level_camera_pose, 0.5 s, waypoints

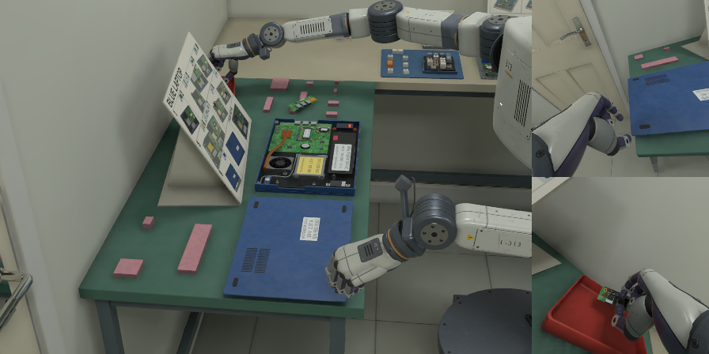R -187 875 1982, -46 89 -1, -89 -46 -2, 3, tips 17 34 106, 19 58 108, 7 45 63, -10 43 56, -22 42 51. L 117 857 1032, -14 94 32, 98 8 17, 16, tips 15 -25 124, 15 -69 125, 6 -43 74, -10 -40 66, -21 -39 59. Base. Camera 929, -2 52 85, 100 4 0
R453719746454589499411454498003t500500500i500500500m500500500r500500500l500500500 L529714508486594532598508517016t500500500i500500500m500500500r500500500l500500500 B500500500

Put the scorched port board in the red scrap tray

R453723746453588499412453498000t501506496i500493496r500499500 L529714508486594532598508517017m500500499
